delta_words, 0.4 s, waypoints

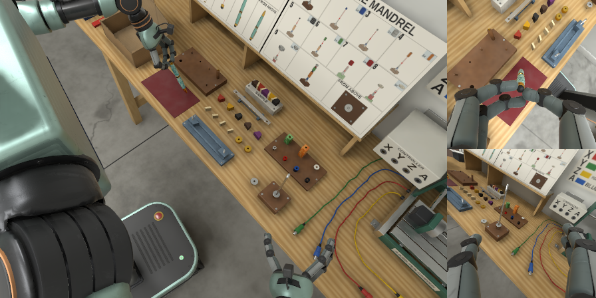R 208 734 116, 34 36 87, 90 -39 -19, 126, tips 0 -75 146, 12 74 147, -12 74 147. L -147 776 690, 39 90 -17, -20 -10 -97, 0, tips 0 10 130, 12 -13 132, -12 -1 127. Base. Camera 927, 4 90 44, 100 -4 0

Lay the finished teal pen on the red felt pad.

R right 0 L left 3 down 16 near 6 ccw 2t500492495i500513493m500500500 B500500500
